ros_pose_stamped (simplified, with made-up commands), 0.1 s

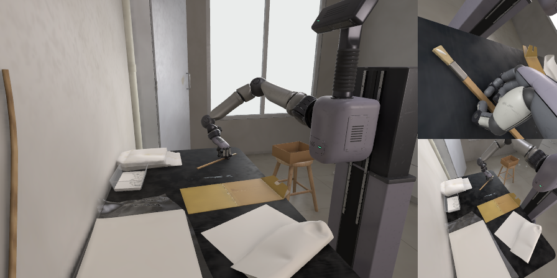R 364 -369 -3, 0 0 -100, -57 82 0, 3, tips 14 27 90, 15 50 91, 5 36 62, -8 34 55. Camera 635 764 439, -16 -95 -28, -98 17 -1
pose: {position: {x: 0.3638, y: -0.3692, z: -0.0027}, orientation: {x: -0.301, y: 0.953, z: 0.001, w: 0.003}}
gripper: {position: 0.0033}
thumb: {thumb_x: 0.0143, thumb_y: 0.0273, thumb_z: 0.0904}
index: {index_x: 0.0152, index_y: 0.0498, index_z: 0.0912}
middle: {middle_x: 0.0051, middle_y: 0.0365, middle_z: 0.0622}
ring: {ring_x: -0.0084, ring_y: 0.0339, ring_z: 0.0555}

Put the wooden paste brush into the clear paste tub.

pose: {position: {x: 0.3637, y: -0.3704, z: -0.0048}, orientation: {x: -0.301, y: 0.954, z: 0.001, w: 0.002}}
gripper: {position: 0.0000}
thumb: {thumb_x: 0.0143, thumb_y: 0.0303, thumb_z: 0.0904}
index: {index_x: 0.0153, index_y: 0.0471, index_z: 0.0912}
middle: {middle_x: 0.0051, middle_y: 0.0365, middle_z: 0.0624}
ring: {ring_x: -0.0084, ring_y: 0.0339, ring_z: 0.0556}
